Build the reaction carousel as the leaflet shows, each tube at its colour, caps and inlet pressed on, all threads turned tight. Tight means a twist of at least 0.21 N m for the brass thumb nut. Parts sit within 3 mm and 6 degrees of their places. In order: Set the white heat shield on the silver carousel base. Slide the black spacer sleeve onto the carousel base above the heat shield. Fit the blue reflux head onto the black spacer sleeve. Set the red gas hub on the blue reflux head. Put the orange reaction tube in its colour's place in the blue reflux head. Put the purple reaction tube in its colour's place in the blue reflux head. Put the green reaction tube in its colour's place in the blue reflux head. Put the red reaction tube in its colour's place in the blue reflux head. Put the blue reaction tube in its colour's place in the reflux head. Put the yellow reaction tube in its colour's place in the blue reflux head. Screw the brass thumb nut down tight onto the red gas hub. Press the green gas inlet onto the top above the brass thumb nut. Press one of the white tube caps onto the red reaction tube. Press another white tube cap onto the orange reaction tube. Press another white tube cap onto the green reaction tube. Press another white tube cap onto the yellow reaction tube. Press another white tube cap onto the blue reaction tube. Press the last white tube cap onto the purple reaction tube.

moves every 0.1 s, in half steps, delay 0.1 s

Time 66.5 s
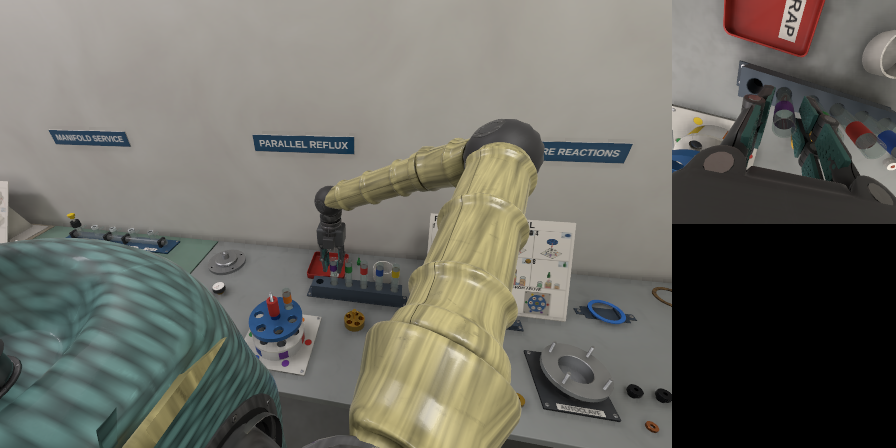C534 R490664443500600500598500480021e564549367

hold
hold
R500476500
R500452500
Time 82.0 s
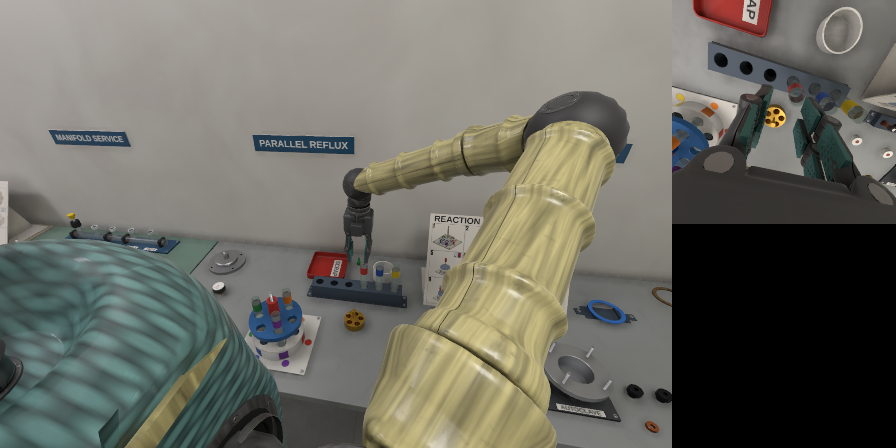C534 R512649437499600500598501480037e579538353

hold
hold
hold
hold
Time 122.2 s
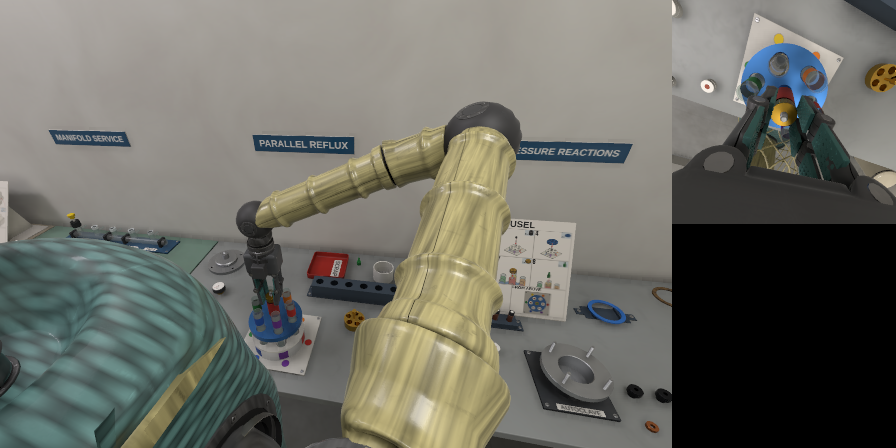C534 R449650398500600500596500471026e555543371

R500502500500606500500e490484500
R500502500498606499500e490486500
R500502500498606499500e490484500
R500502500498606499500e488478499
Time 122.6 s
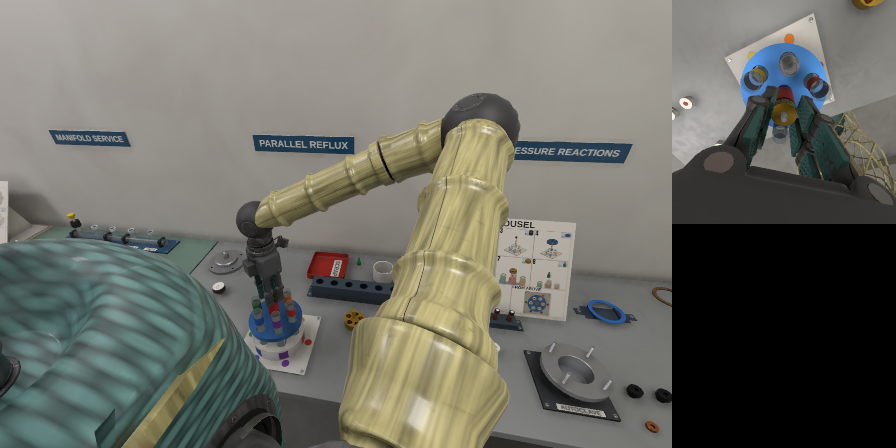C534 R449650398499600500547500411026e553539370

R500502500500606497500e487480500
R500502500500606497500
R500502500498606499500e486478499
R500502500500606500500e487480498
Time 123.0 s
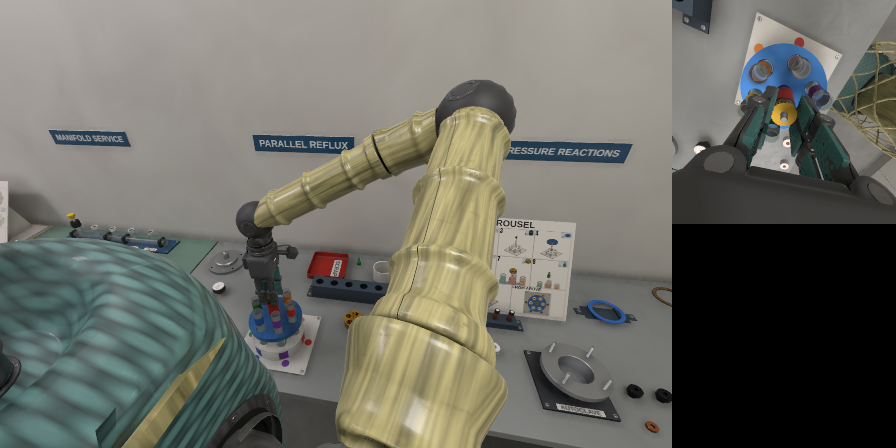C534 R449650398500600500470500405026e550534370

R500502500500606500500e484478498
R500502500498606499500e481476498
R502502501498606499500e481474498
R502502501500606500500e480474497
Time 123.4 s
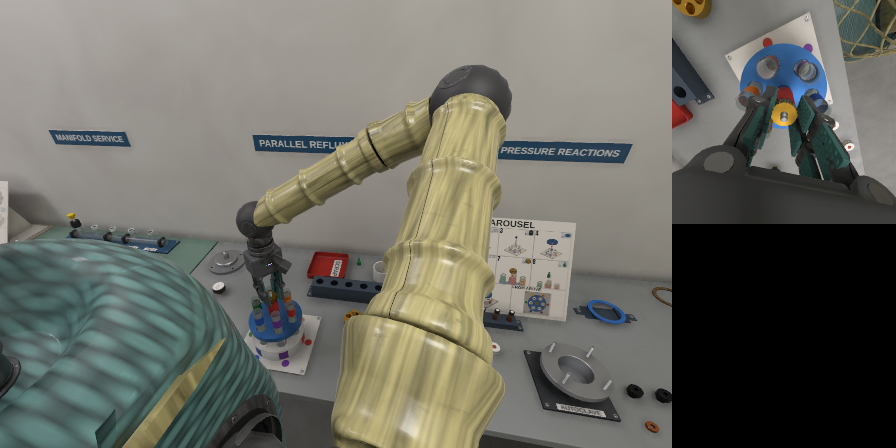C534 R449650398499600500411499454026e546528370

R502502501501606498500e477472498
R502500501500606497500
R502500501498606499500e472466494
R502500501500606497500e469466494
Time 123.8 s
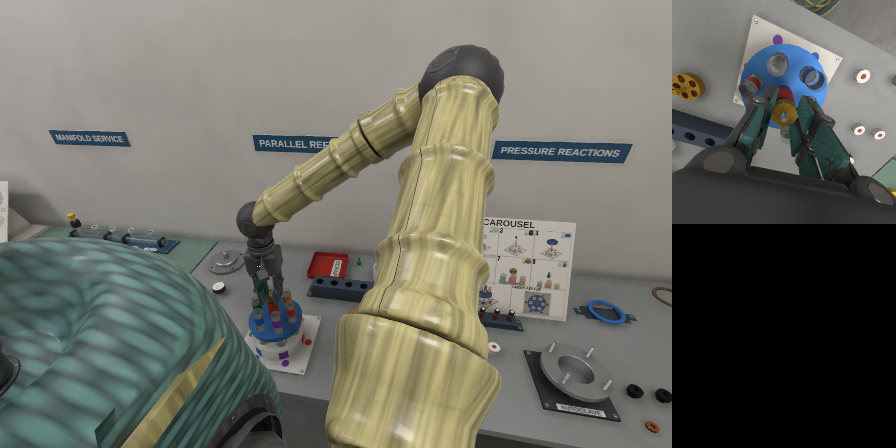C534 R448650398499600500405499530026e541522369

R502500501500606497500e466464495
R502500501500606497500e462460494
R502500501500606497500e456458492
R503500502500604497500e454458491
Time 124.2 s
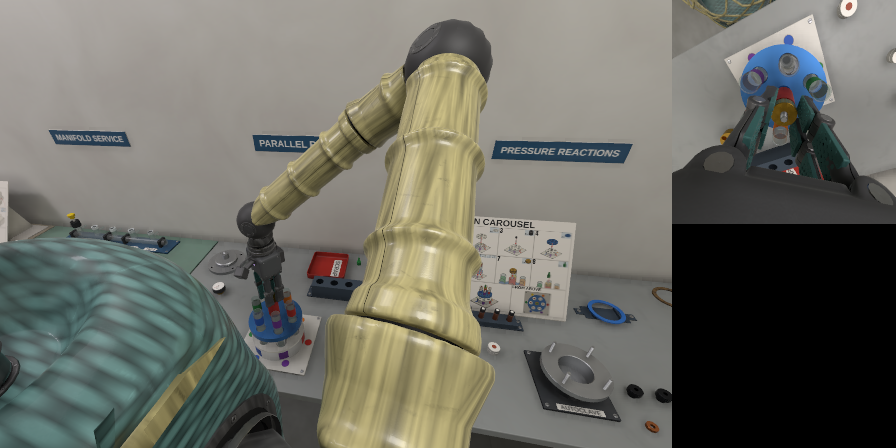C534 R448650398499600500454499589026e534514367

R503500502500590497500
R503500502500568497500
R503500502500538497500e464472491
R503500502498514499500
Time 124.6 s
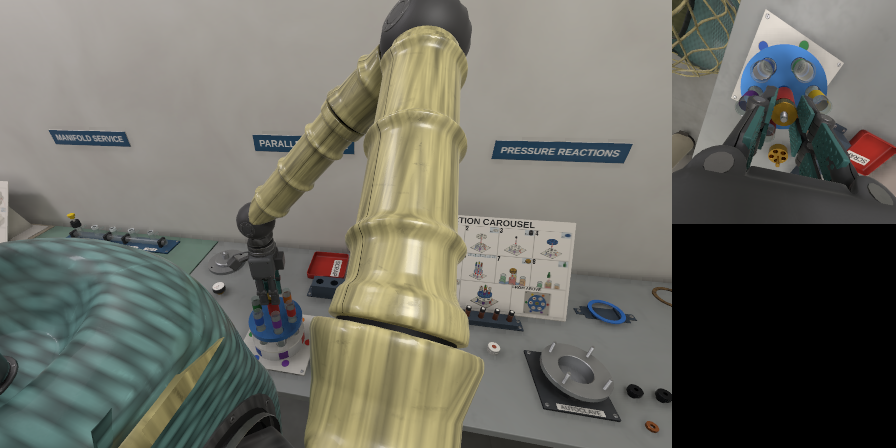C534 R448651398499600500503500600026e526506365

hold
hold
R503500502498500499512
hold
hold
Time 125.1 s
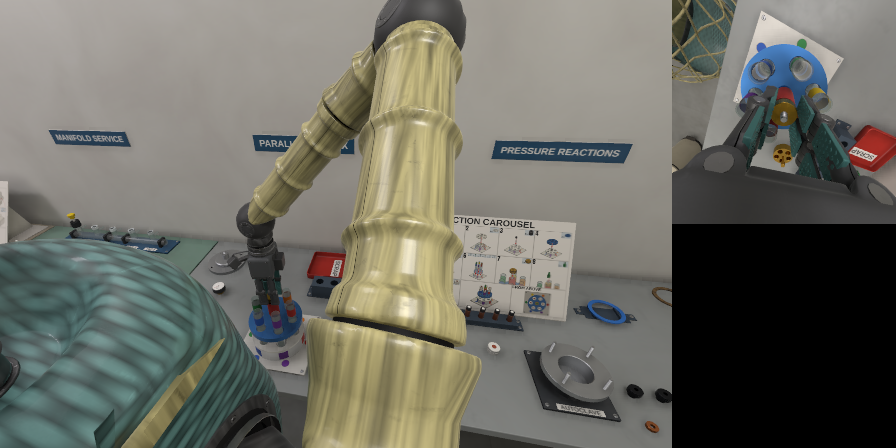C534 R448651398500600500505500600026e525506365

hold
hold
hold
R498500499500494500500
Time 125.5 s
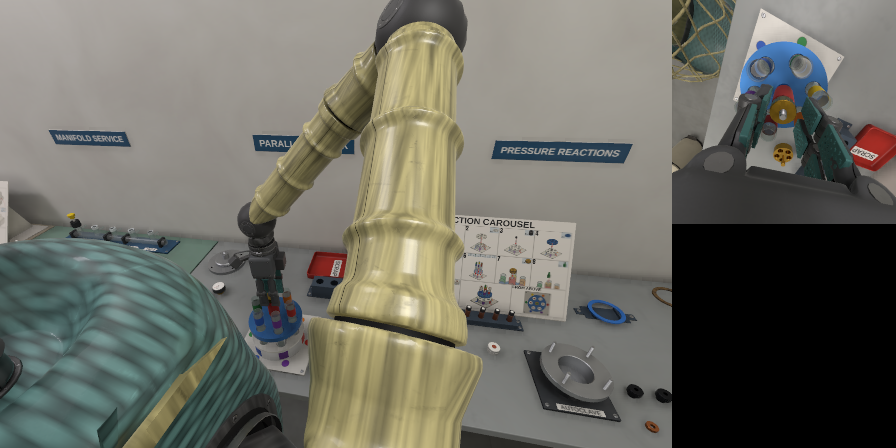C534 R449651398500600499505501600038e525506365

R498500499500472500500
R500500500500446500500
R500500500500418500500e540534510
R498500499500400500500
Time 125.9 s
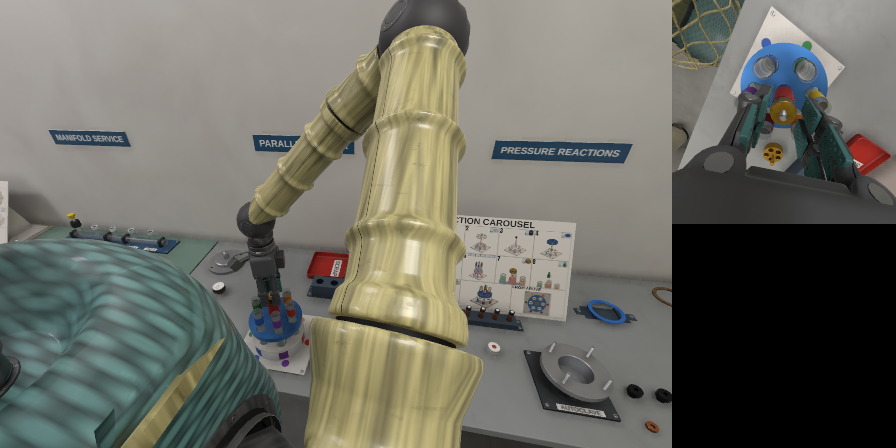C534 R449651398500600500477500597038e530510366

R500500500499392502500e549546512
R498500499499390502500e547546510
R500502500502390501500e541544508
R498502499502390501500
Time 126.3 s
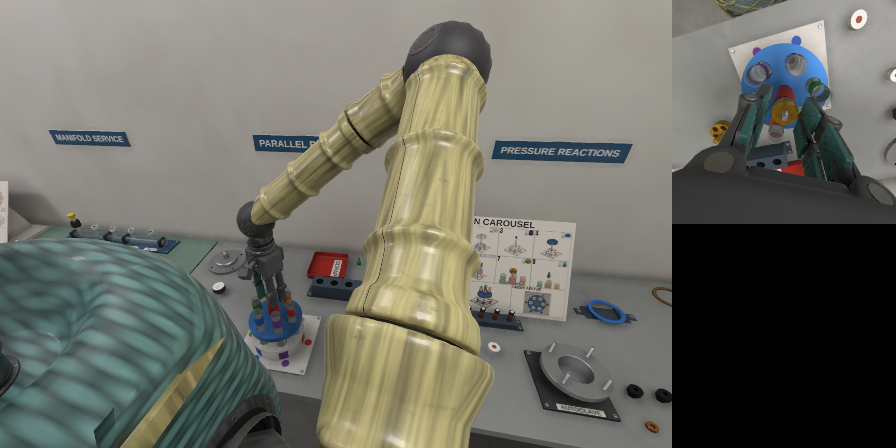C534 R449650398500600499414500551038e539520368

R498500499500392500500e528536506
R498500499500396500500
R500500500499396502500e524534505
R500500500500396500500e524534505
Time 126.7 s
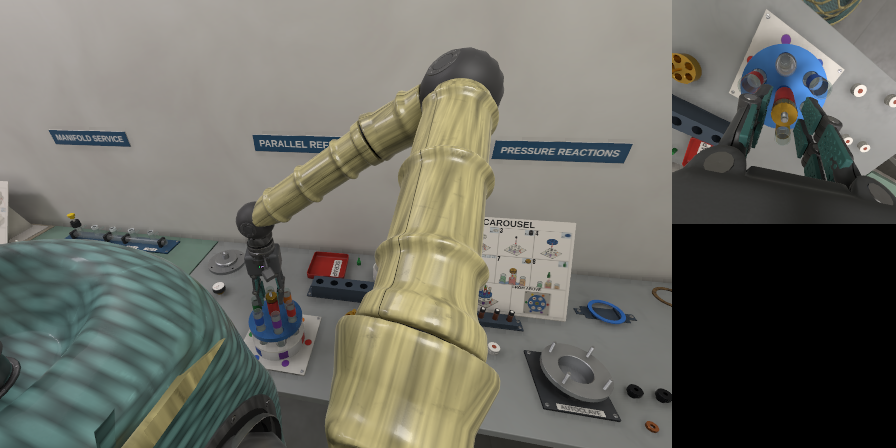C534 R449651398500600500403500474038e545527369

R498500499500396500500
R498500499500396500500e518528503
R500500500500396500500
R498500499499396502500e515528504
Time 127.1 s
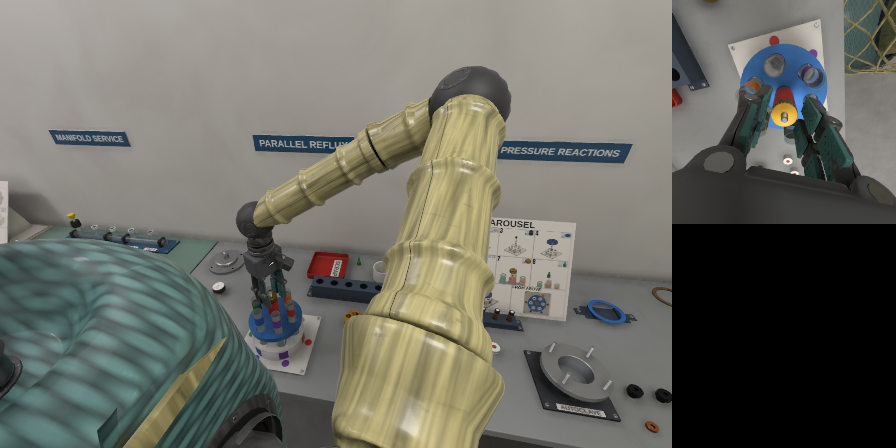C534 R449651398500600500449500414038e549533370

R498500499499396502500e515528504
R500500500500396500500e516524502
R500500500500396500500
R500500500500394500500e512520501
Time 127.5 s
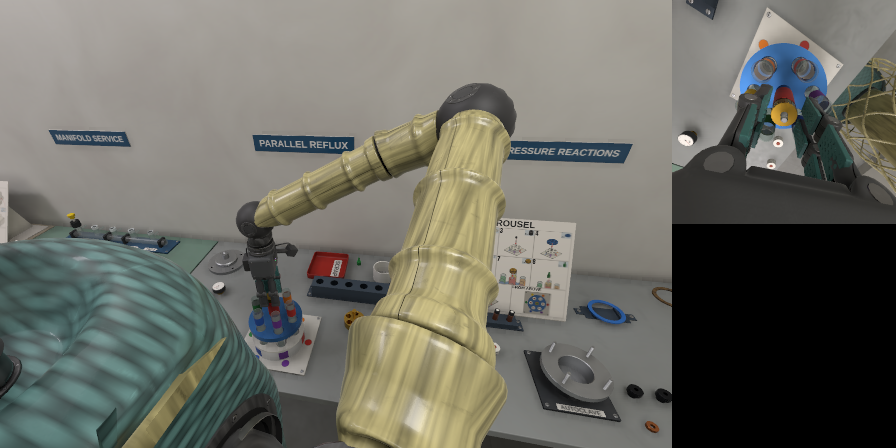C534 R449651398500600500524500403038e552537371

R500500500500394503500
R500500500499396502500e512522501
R498500499500396500500
R498500499500396500500e509518502
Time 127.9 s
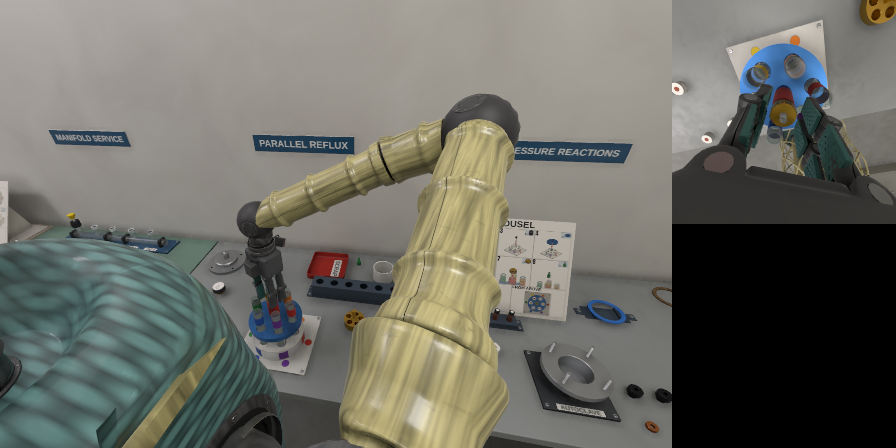C534 R449651398500600499585500448038e554541371

R498500499500396500500
R500500500499396502500e510518500
R500500500499396502500e513520500
R500500500502396501500
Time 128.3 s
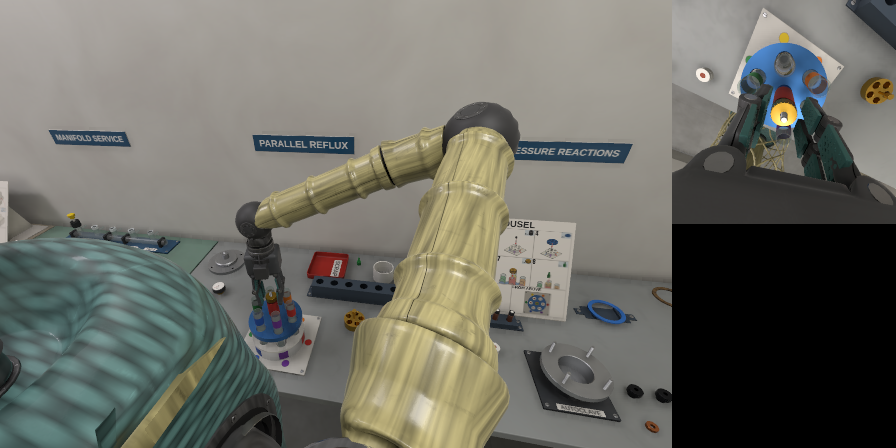C534 R449651398500600499597500523038e556545371

R500500500502398501500e508510499
R500500500500412500500
R500500500500430500500e504514501
R500500500500460500500
